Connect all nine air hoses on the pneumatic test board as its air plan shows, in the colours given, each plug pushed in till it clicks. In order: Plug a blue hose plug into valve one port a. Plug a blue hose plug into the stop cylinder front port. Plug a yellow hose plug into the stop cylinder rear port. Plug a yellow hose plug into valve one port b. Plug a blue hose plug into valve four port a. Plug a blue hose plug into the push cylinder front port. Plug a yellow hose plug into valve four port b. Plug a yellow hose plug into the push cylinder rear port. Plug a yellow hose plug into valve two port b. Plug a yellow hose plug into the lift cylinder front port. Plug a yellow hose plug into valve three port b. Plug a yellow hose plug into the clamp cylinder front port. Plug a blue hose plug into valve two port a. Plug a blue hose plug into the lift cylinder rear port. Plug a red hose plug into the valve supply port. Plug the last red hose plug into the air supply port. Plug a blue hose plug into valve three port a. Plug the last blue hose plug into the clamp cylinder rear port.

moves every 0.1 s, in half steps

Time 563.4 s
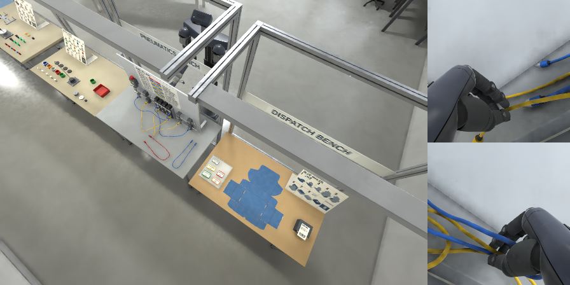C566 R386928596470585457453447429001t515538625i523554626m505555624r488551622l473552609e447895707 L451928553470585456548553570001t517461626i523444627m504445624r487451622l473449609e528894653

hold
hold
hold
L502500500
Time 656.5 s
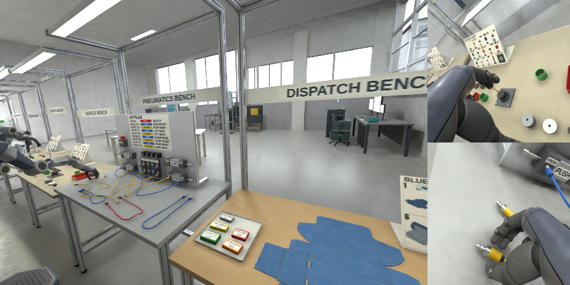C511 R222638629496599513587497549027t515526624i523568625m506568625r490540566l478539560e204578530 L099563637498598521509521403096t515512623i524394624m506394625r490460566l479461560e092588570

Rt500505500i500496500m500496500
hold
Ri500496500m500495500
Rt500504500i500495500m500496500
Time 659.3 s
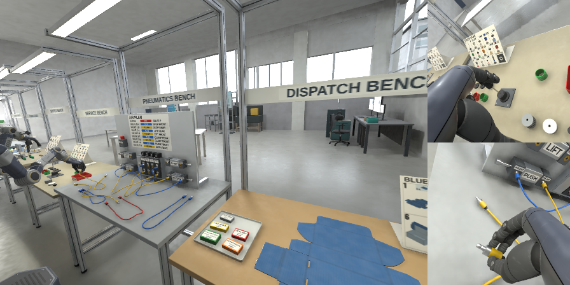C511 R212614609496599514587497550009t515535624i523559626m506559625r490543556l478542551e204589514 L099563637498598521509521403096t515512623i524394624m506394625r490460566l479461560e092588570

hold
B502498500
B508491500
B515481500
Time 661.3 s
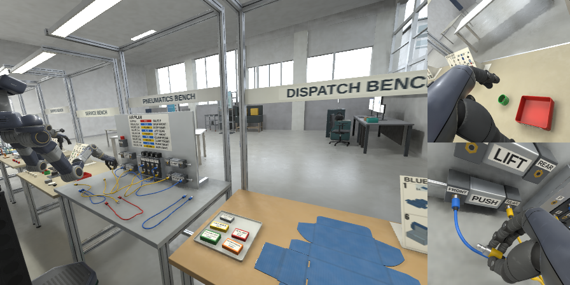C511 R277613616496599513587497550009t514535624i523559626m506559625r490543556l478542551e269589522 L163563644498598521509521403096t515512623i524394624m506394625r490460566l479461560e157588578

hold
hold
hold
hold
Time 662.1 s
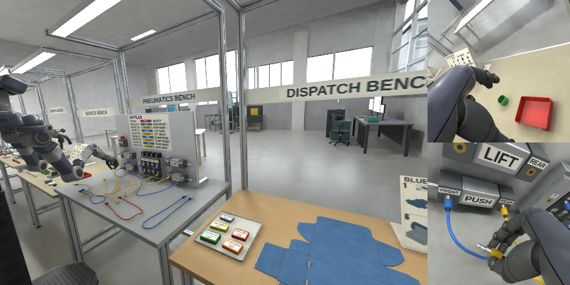C511 R279612615495599514588498547009t514535624i523559626m506559625r490543556l478542551e269590521 L164563645498598521509521403096t515512623i524394624m506394625r490460566l479461560e157588578

R552460437504524507500
R553458434504524507500
R556458432502526507500
R556458432502526507500
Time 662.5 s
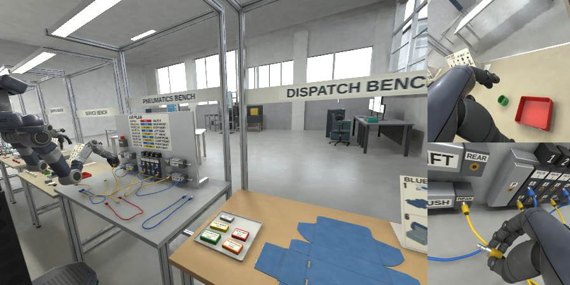C511 R292602599493598519596502527009t514535624i523559626m506559625r490543556l478542551e270592515 L164563645498598521509521403096t515512623i524394624m506394625r490460566l479461560e157588578

R555458434505526505500
R555460434505526505500
R555458434505528505500
R555458434505528505500
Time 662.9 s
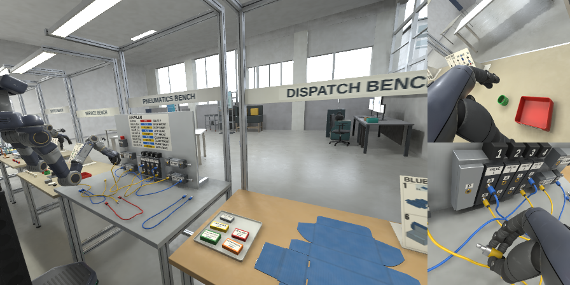C511 R303594587493597524599505510009t514535624i523559626m506559625r490543556l478542551e271593512 L164563645498598521509521403096t515512623i524394624m506394625r490460566l479461560e157588578

R558464437505528505500
R563476444507528506500
R567502466507530504500
R571528490507530504500
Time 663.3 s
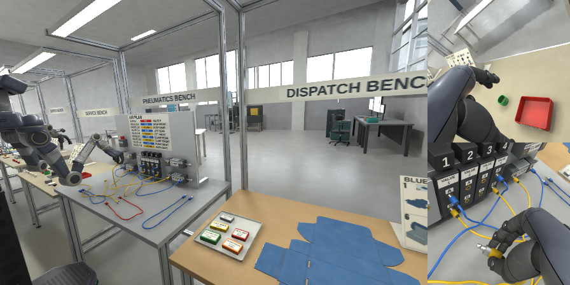C511 R316590576495595530599509488009t514535624i523559626m506559625r490543556l478542551e273593511 L164563645498598521509521403096t515512623i524394624m506394625r490460566l479461560e157588578

R576540508507528504500
R579544515507526504500
R576546517506526502500t502523491i498485494
R572550515506524500500
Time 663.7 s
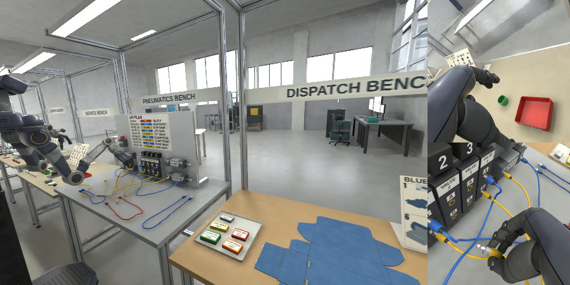C511 R335601580499593536593514467009t515535624i524559626m506559625r490543556l478542551e276592513 L164563645498598521509521403096t515512623i524394624m506394625r490460566l479461560e157588578

R568556516508524500500
R560564516508524500500
R548570521506522500500
R539570525506518500500
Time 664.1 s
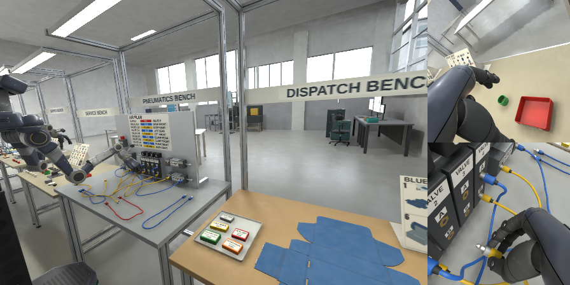C511 R347613584504592540587516454009t515534624i525558625m506559625r490543556l478542551e278590516 L164563645498598521509521403096t515512623i524394624m506394625r490460566l479461560e157588578

R524558525506514500500
R515542521504510499500
R505522512
hold
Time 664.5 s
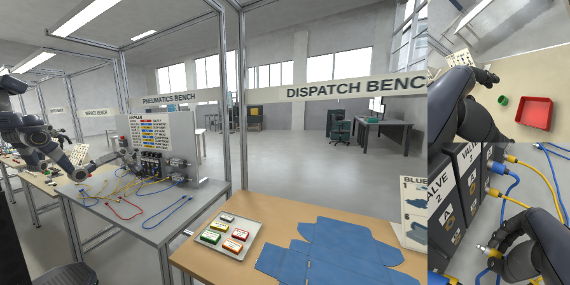C511 R351623589507591542583518447009t514534624i525558625m506559625r490543556l478542551e280589518 L164563645498598521509521403096t515512623i524394624m506394625r490460566l479461560e157588578

hold
hold
hold
hold
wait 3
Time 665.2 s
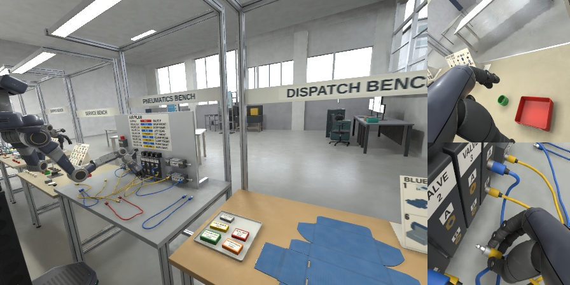C511 R351623589507591542583517448009t514534624i525558625m506559625r490543556l478542551e280589518 L164563645498598521509521403096t515512623i524394624m506394625r490460566l479461560e157588578

hold
hold
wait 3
Rt503524490i496485493m500488494
hold
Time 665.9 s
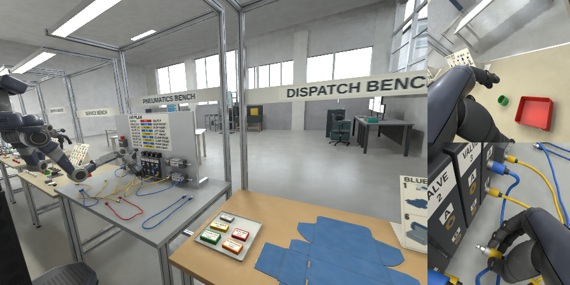C511 R351623589507591542583517448009t514534624i525558625m506559625r490543556l478542551e280589518 L164563645498598521509521403096t515512623i524394624m506394625r490460566l479461560e157588578

hold
hold
Rt504525490i497487495m499490495
hold
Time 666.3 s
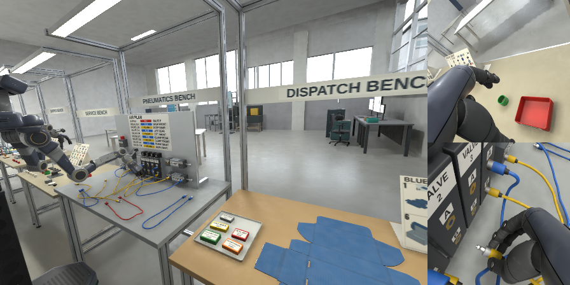C511 R351623589507591542583517448009t514533624i524557625m507558624r490543556l478542551e280589518 L164563645498598521509521403096t515512623i524394624m506394625r490460566l479461560e157588578

hold
hold
hold
hold
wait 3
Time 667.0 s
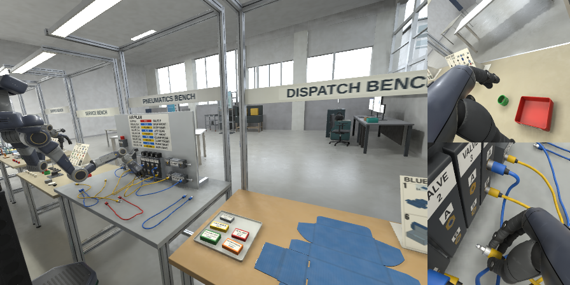C511 R351623589507591542583517448009t515534624i523558625m506558624r490543556l478542551e280589518 L164563645498598521509521403096t515512623i524394624m506394625r490460566l479461560e157588578

hold
hold
hold
hold
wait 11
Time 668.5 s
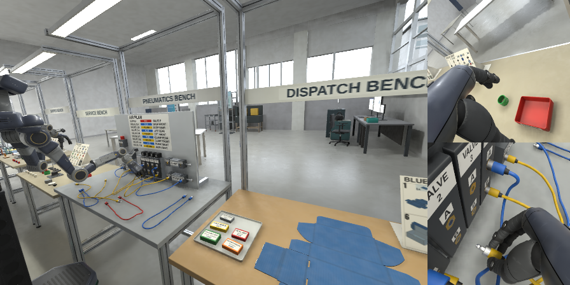C511 R351623589507591542583517448009t515534624i523558625m506558624r490543556l478542551e280589518 L164563645498598521509521403096t515512623i524394624m506394625r490460566l479461560e157588578

R510498515495500503500
R519496530493498504500
R519496528495498503500
R514498518
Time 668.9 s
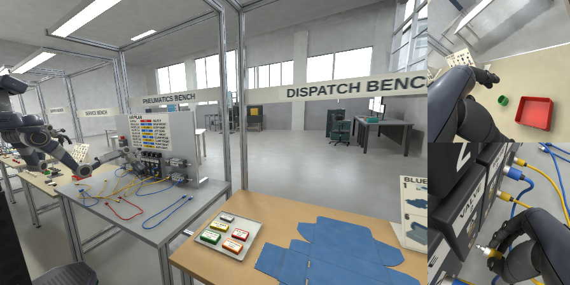C511 R354623594505592538583517448009t515534624i523558625m506558624r490543556l478542551e283584524 L164563645498598521509521403096t515512623i524394624m506394625r490460566l479461560e157588578

R509498511
R506496508
hold
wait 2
R502496501
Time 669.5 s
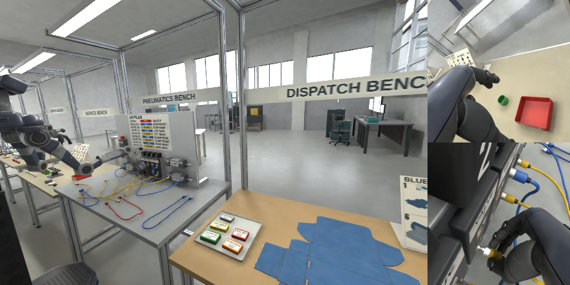C511 R355623596505592538583517448009t515534624i523558625m506558624r490543556l478542551e285583526 L164563645498598521509521403096t515512623i524394624m506394625r490460566l479461560e157588578

R502492501
R504490501
R503490503
R506492508
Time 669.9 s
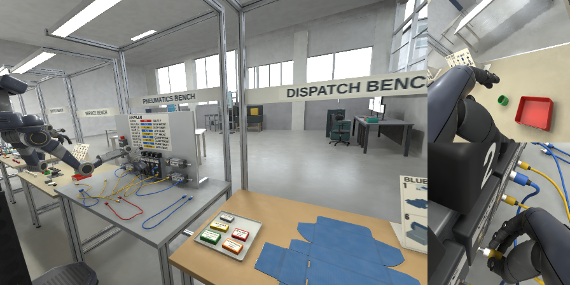C511 R356622596505592538583517448008t514534624i523557625m506558624r490543556l478542551e285582527 L164563645498598521509521403096t515512623i524394624m506394625r490460566l479461560e157588578

R507494512
R506496510
hold
R503498505
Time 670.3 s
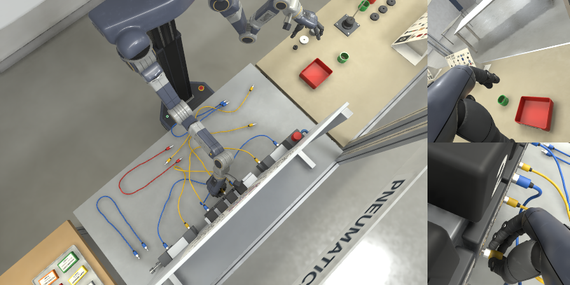C576 R509814265535592485427517434008t513534624i523556625m506558624r490543556l478542551e461773351 L606755437521598497404521517096t515512623i524394624m506394625r490460566l479461560e544780462

hold
Rt506526490
Rt505520493i498491497m500492497
R500498500t502507498i499497499m500497499
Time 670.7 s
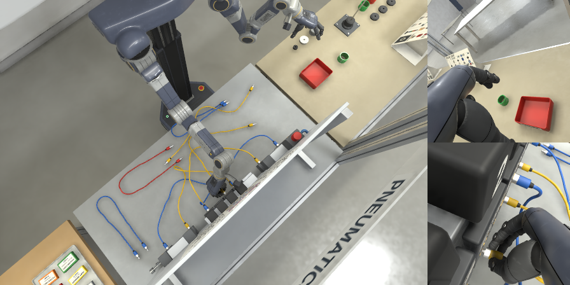C576 R509814264535592485427517434008t513534624i523556625m506558625r490543556l478542551e461773351 L606755437521598497404521517096t515512623i524394624m506394625r490460566l479461560e544780462

R496500504t500499500i500501500m500501500
R492504510498500498500t500498500i501502500m500502500
R488506514498502496500t500497500i500503500m500503500
R482508518496502496500t500496500i500504500m500504500
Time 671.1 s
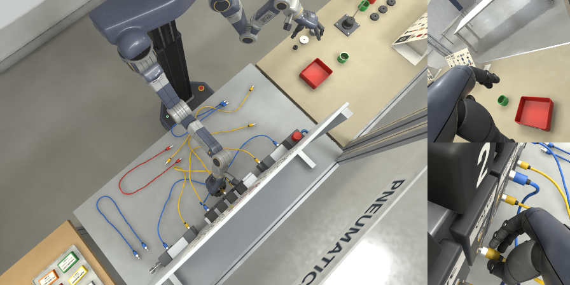C576 R508814266537591483427518434015t513530624i523559625m506561625r490543556l478542551e460775353 L606756437521598497404521517096t515512623i524394624m506394625r490460566l479461560e544780462

R484506518496502496500t501494500i500508500m500505500r500498504l500498504
R490504510t501496500m500505500r500499504l500499503
Rt501498500r500498507l501498506
R498500500t501500500l500500503
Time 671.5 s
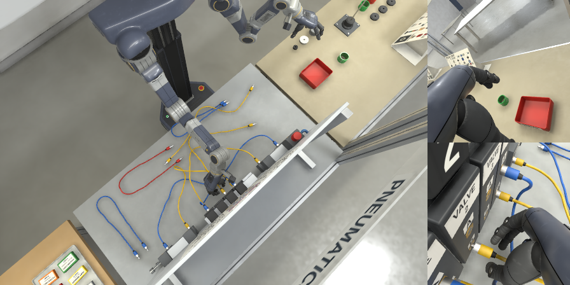C576 R506815268538591482427518434025t514526624i523567625m506566625r490541562l478540555e457778356 L606755437521598497404521517096t515512623i524394624m506394625r490460566l479461560e544780462

Rt501501500r500500504l500500503
Rt501506500i500497500m500497500r500500504l500499503
Ri500496500m500496500l501499503
Rt500505500
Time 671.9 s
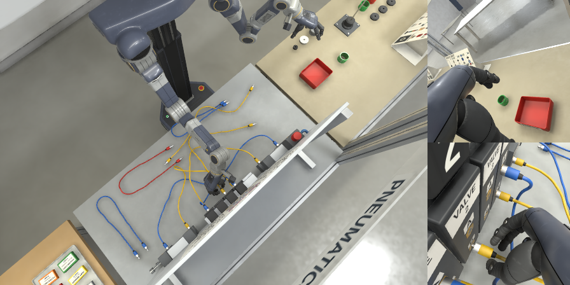C576 R506815268538591482427518434018t515531624i523564625m506564625r490540566l479539559e457778356 L606755437521598497404521517096t515512623i524394624m506394625r490460566l479461560e544780462

Rt500504500i500496500m500496500
Rt500504500i500496500m500496500
Rt500505500i500496500m500496500
Rt500499500i500496500m500496500
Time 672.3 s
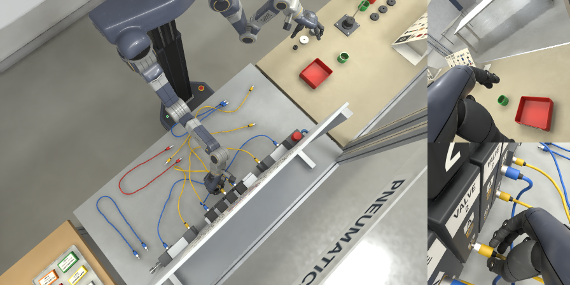C576 R506815268538591482427518434011t515534625i523560625m506560625r490541566l479539559e457778356 L606755437521598497404521517096t515512623i524394624m506394625r490460566l479461560e544780462

Ri500496500m500496500
Ri500501500m500496500
Rm500496501
Ri500502500m500496501
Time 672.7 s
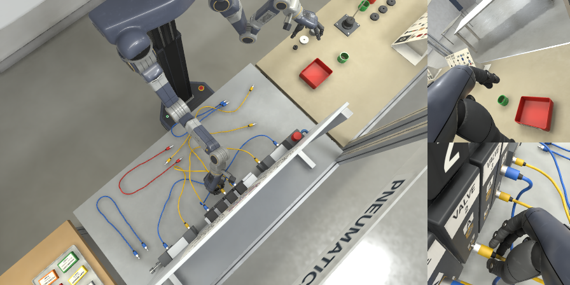C576 R506815268538591482427518434010t515532625i523560625m506554626r490541566l479539559e457778356 L606755437521598497404521517096t515512623i524394624m506394625r490460566l479461560e544780462

Rt501502500i501500500m500498500
Rt502513496i499494498m500496497r500500498l500500499
Rt503526491i498487496m499491494r500500497l500500497
Rt504531486i497485494m499487492l501500497
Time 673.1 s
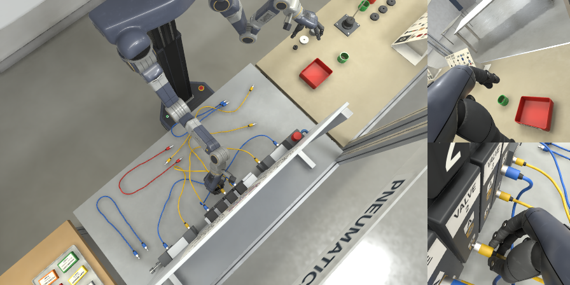C576 R507815268538591482427518434004t514536624i524558625m506552624r490541564l479539558e457778356 L606755437521598497404521517096t515512623i524394624m506394625r490460566l479461560e544780462

R498498498t503521492i498490497m499492496r500500497
R502496496t502513496i499493498m499495498r500500497l501501497
R506494492t502516494i499492497m498493497
R512496488t503520492i498489496m499491495r500500497
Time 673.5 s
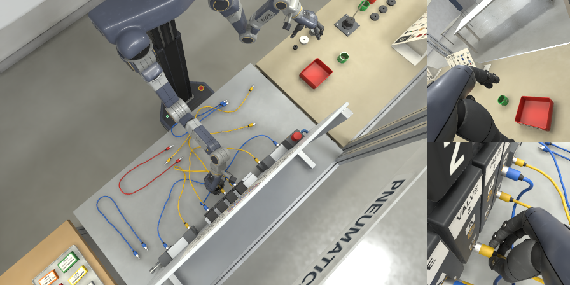C576 R507815268538591482427518434004t514536624i524558625m506552625r490540561l479540555e458777355 L606755437521598497404521517096t515512623i524394624m506394625r490460566l479461560e544780462

R516496484t504524491i498488496m499490495r500500497l500500498
R518496480t505527489i498487495m499489494l500500498
R516496482t506530487i498485494m499487493r500501497l500500498
Rt507531486i497485494l500501498
